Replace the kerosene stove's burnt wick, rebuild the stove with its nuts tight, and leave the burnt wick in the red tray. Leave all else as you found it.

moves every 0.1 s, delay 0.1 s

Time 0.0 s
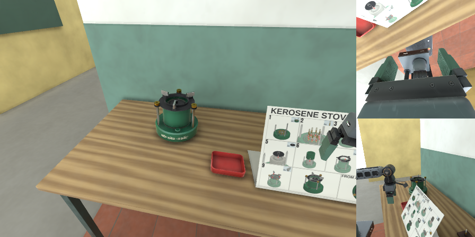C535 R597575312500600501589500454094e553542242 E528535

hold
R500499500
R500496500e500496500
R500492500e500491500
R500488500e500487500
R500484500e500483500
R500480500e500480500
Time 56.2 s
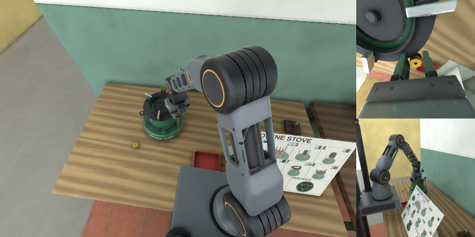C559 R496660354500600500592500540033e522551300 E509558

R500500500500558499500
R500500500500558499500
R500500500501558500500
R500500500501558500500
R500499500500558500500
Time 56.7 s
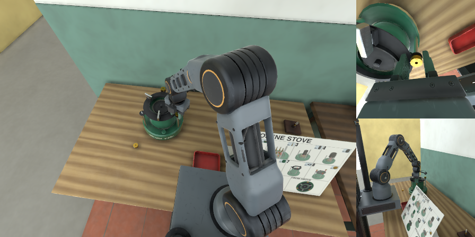C559 R496660354500600500576500435033e522551300 E509558

R500500500500558500500
R501500500501558500500
R501500500501558500500
R500500500500557500500
R500500500500551500500
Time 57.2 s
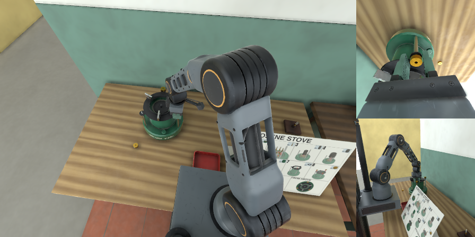C559 R496660354500600500476500403033e522551300 E509558

R500500500500540499468
R500500500500523500500
hold
R500500500500501500500
hold
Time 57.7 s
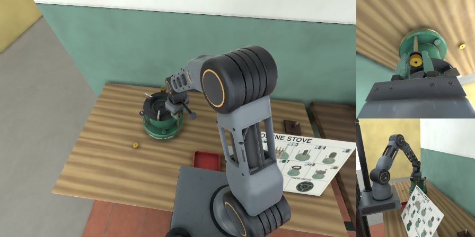C559 R496660354500600500433500426026e522551300 E509558

hold
hold
hold
R500499500500483500500
R500499500500465500500
R500499500500453500500
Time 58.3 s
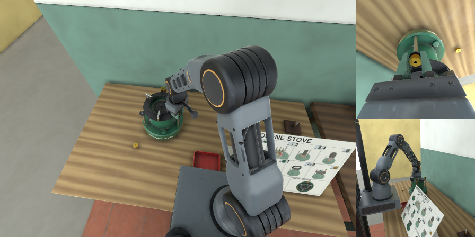C559 R496660354500600500454500411025e522551300 E509558

R501499500500446500500
R501499501500443500500
R501499501499442500500
R501499501499442500500
R500499502499442500500
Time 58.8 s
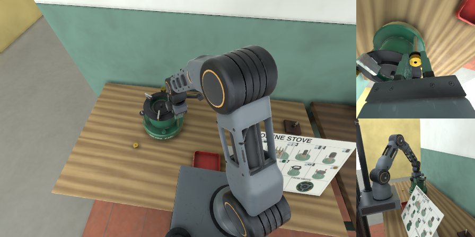C559 R496660354500600500547500412025e522551300 E509558

R500499502499442500500
R500499502499442500500
R500499502500442500500
R500499502500441500500
R499499502500441500500
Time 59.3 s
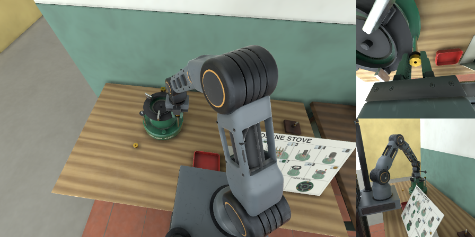C559 R496660354500600500599500514024e522551300 E509558

R499499502500442500500
R499499502499442501500
R499499502499442501500
R498499502500442501500
R498499502500441501500
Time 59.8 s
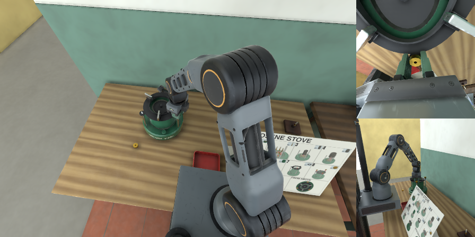C559 R496660354501600500531500595024e522551300 E509558

R498499502500441501500
R498499501500442501500
R498499501500442501500
R498499501499442501500
R498499500499442500500
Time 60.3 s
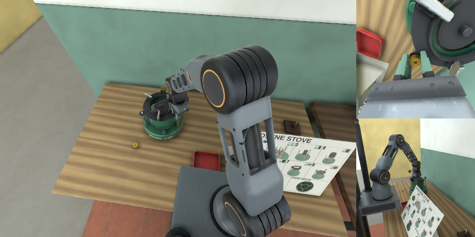C559 R496660354500600500437500577024e522551300 E509558

R498499500500443500500
R499499500499450500500
R499499500499460500510
R499499500500476500508
hold
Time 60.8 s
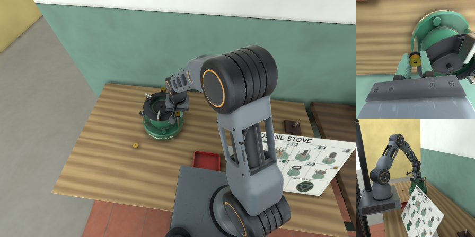C559 R496660354500600500400500498024e522551300 E509558

hold
hold
hold
hold
hold
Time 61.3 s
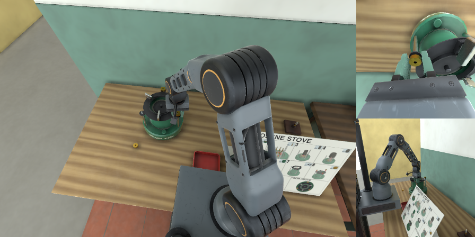C559 R496659354500600501400500494032e522551300 E509558

hold
hold
R501500500500517500500
R501500500500535500500
R500500500500547500500
R500500500500554500500
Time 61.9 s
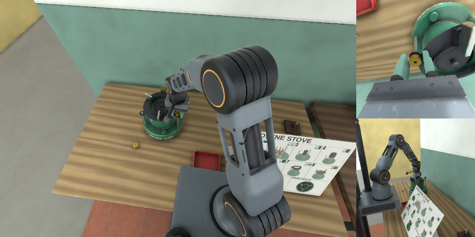C559 R496659354500600500404500529032e522551300 E509558

R500500500500557500500
R500500500500558500500
R499500500501558500500
R500500500501559499500
R500500499500559499500
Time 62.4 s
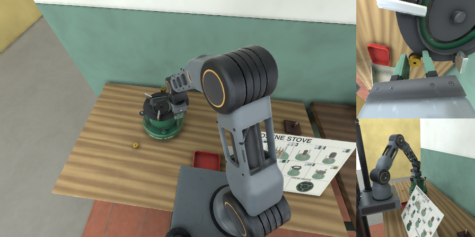C559 R496659354500600501482499598032e522551300 E509558

R500500500500558500500
R500500500500558500500
R500500500500558500500
R500500500501558500500
R500500500501558500500
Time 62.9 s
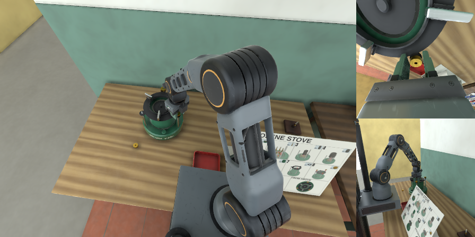C559 R496660354500600500587500550032e522551300 E509558

R500500500500558500500
R500500500500558500500
R501500500500558500500
R500500500500558500500
R500500500500558500500
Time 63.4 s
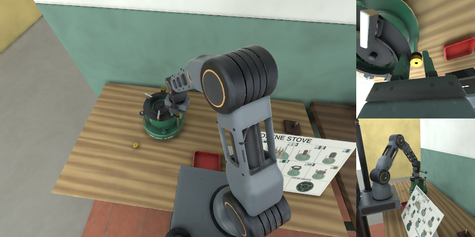C559 R496660354500600500589500454032e522551300 E509558

R500500500500558499500
R500499500500559499500
R500500500501558500500
R500500500501558500500
R500500500500557500500
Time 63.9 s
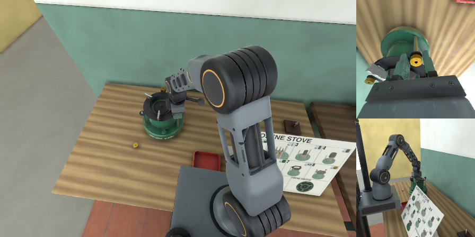C559 R496660354500600500498500400032e522551300 E509558

R500500500500550500500
R500500500500540499468
R500499500500524499500
R500500500
hold
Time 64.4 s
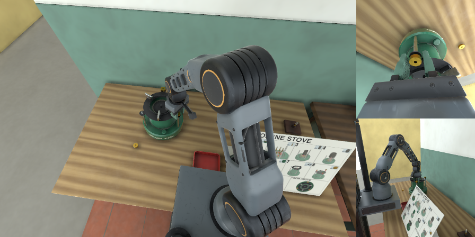C559 R496659354500600500433500426028e522551300 E509558

hold
hold
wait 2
R500500500500483500500
R500500500500465501500
R501500500500453501500
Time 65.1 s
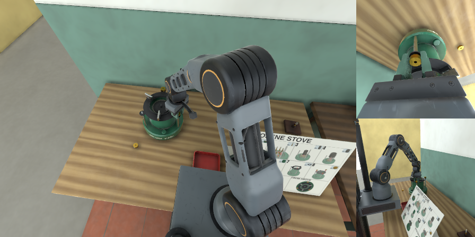C559 R496659354501600500441500419024e522551300 E509558

R501500500500446501500
R501500500499443500500
R501500501499442500500
R501500501499442500500
R501500502499442500500
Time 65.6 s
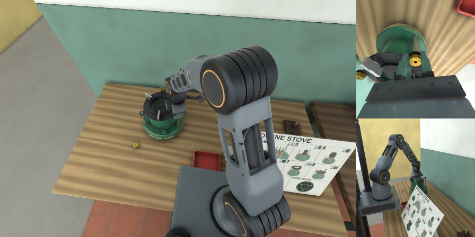C559 R496659354500600500537500407024e522551300 E509558

R501500502499441500500
R501500502499442500500
R500500503500442500500
R499500502500442501500
R499500501500442500500
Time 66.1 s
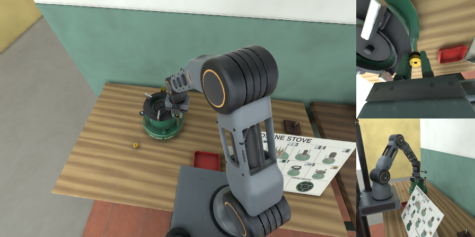C559 R496659354500600500600500492023e522551300 E509558

R499500501500442500500
R499500501500441500500
R499500501499441500500
R499500501499442500500
R499500501499442501500
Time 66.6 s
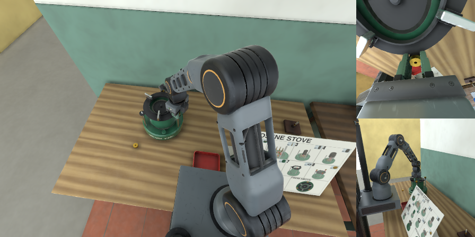C559 R496659354501600500541500591023e522551300 E509558

R499500501499442501500
R499500501499442501500
R499500501499442501500
R499500501499441501500
R499500501499441500500
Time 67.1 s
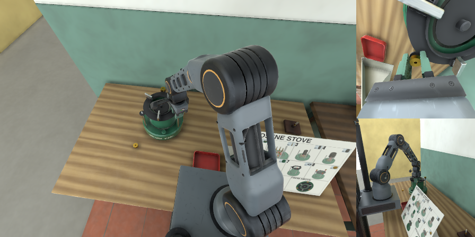C559 R496659354500600500446500584023e522551300 E509558

R499500501500443500500
R499500501499450500500
R499500501499460500510
R499500501500477500509
R499500501500492500500
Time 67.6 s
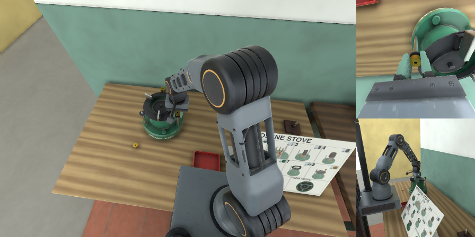C559 R496659354500600500400500498023e522551300 E509558

hold
hold
hold
hold
hold
R500500500500517500500
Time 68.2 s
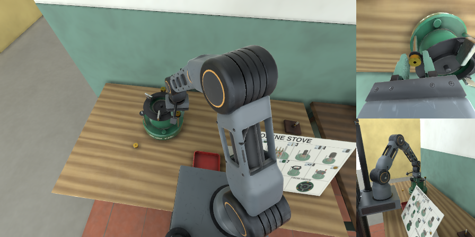C559 R496659354500600500400500495032e522551300 E509558

R500500500500535500500
R500500500500547500500
R500500500501554500500
R500500500501558500500
R500499500500558500500
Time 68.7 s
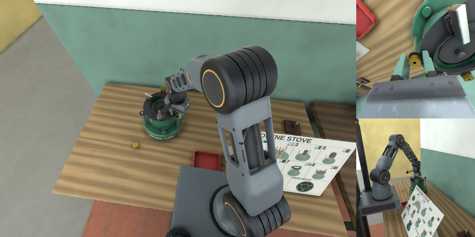C559 R496659354500600500418500558032e522551300 E509558

R501499500500558500500
R501500500500558500500
R500500500500558500500
R500500500500559499500
R500500500500558499500
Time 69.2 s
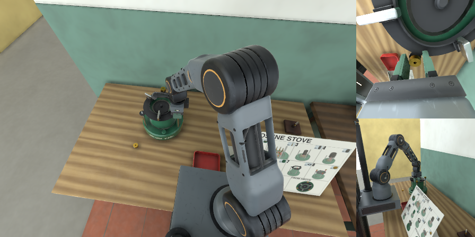C559 R496659354500600500516500599032e522551300 E509558

R500500500501558500500
R500500500501558500500
R500500500500558500500
R500500500500558500500
R500500500500559500500
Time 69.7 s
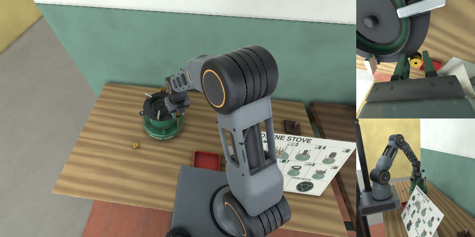C559 R496659354500600500595500530032e522551300 E509558

R500500499500558500500
R500500500500558500500
R500500500501558499500
R500500500501558499500
R500500500500558500500
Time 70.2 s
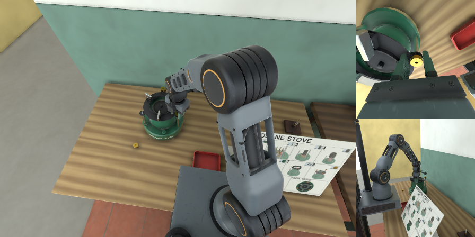C559 R496659354501600500560500420032e522551300 E509558

R500500500500558500500
R500500500501558500500
R500500500501557500500
R501499500500551500500
R501500500500541500468
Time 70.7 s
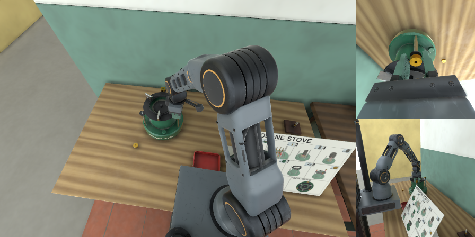C559 R496659354500600500466500406032e522551300 E509558

R500500500500523500500
R499500500500507500500
hold
R500500500
hold
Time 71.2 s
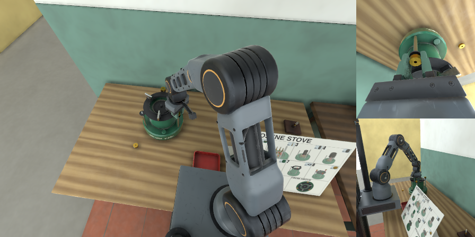C559 R496659354500600500433500426024e522551300 E509558

hold
hold
R501500500500483500500
R501500500500465500500
R501500500500453500500
R501500500500445500500
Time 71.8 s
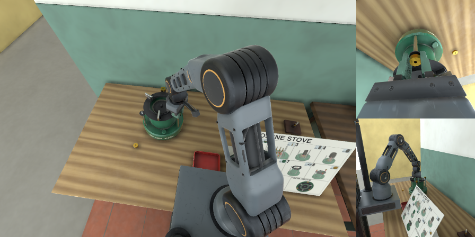C559 R496659354500600500454500411023e522551300 E509558

R501500500500442500500
R501500501499442500500
R501500501499441500500
R501500502499441500500
R501500502499441500500
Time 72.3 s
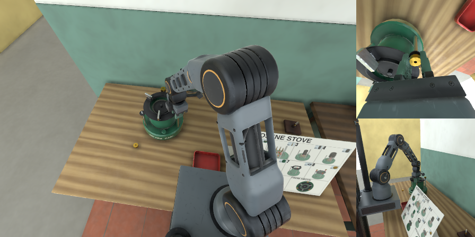C559 R496659354500600500556500417023e522551300 E509558

R500500502499441500500
R500500503499442500500
R500500503500442500500
R499500503500441500500
R499500503500441501500
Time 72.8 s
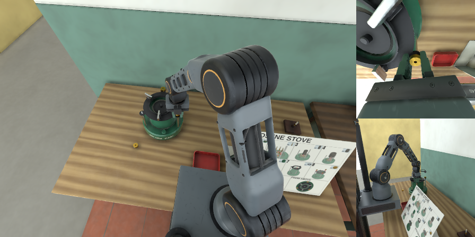C559 R496659354500600500599500513023e522551300 E509558

R499500503500441501500
R498500503500441501500
R498500503500441501500
R498500502500441501500
R498500502499441501500
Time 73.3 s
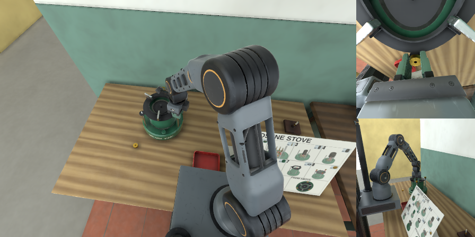C559 R496659354500600500531500595023e522551300 E509558

R498500501499442500500
R498500501499442501500
R498500501499441501500
R498500500499441500500
R498500500499442500500
